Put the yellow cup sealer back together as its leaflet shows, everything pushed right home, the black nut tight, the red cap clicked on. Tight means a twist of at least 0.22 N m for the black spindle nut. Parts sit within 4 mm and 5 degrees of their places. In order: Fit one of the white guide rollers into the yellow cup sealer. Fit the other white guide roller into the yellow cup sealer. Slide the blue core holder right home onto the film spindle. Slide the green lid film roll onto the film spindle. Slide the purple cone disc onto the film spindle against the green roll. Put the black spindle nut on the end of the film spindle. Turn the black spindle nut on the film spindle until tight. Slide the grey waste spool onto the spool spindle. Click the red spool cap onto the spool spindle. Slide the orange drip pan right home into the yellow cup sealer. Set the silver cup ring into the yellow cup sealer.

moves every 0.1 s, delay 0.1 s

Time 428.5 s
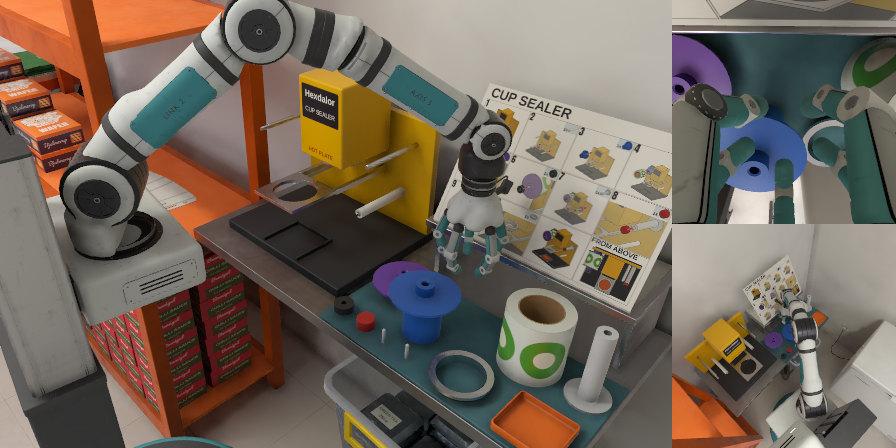C532 R559661478500600500484500401053t500465646i533489647m520528647r480528646l467489647e470550468

R469499487
R465498489
R467496492
R475500495
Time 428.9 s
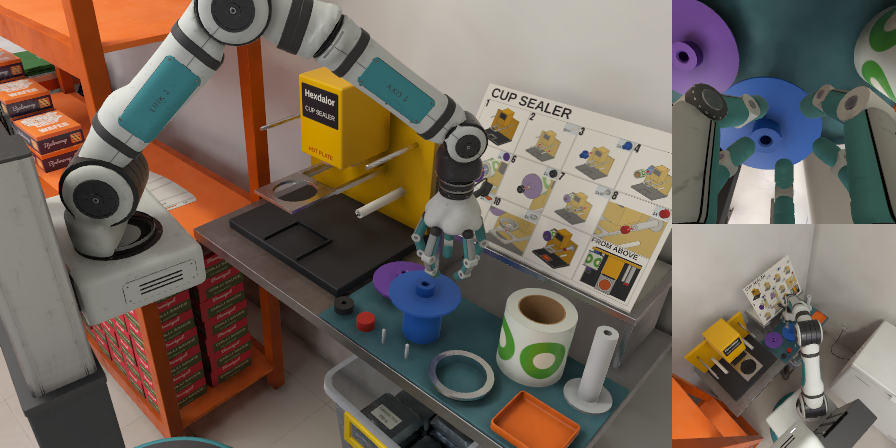C532 R547660473500600500484500401053t500465646i533489647m520528647r480528646l467489647e462542465

R484505497500501500500
R492504499
hold
hold
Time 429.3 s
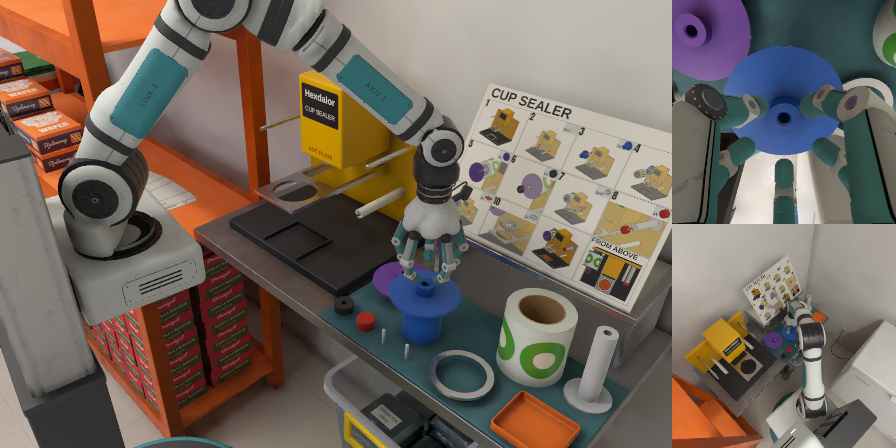C532 R540662472501600500483500401053t500465646i533489647m520528647r480528646l467489647e457539465

hold
hold
hold
R499500499
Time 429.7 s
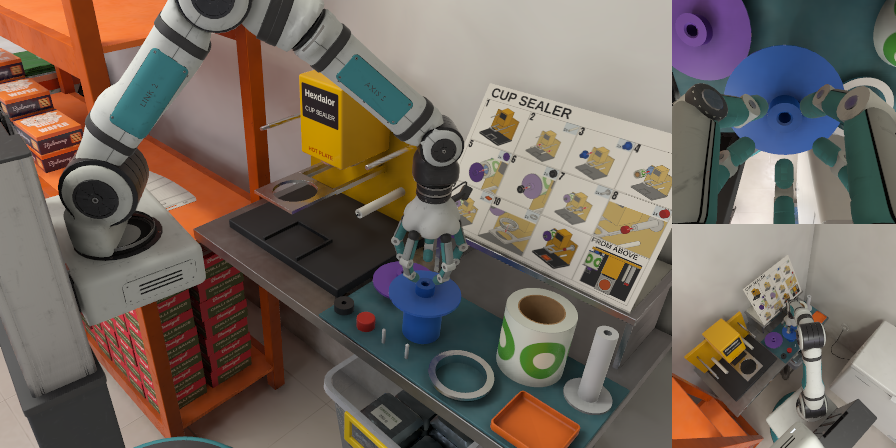C532 R540661472500600500483500401053t500465646i533489647m520528647r480528646l467489647e457539465

hold
R499499499
hold
hold
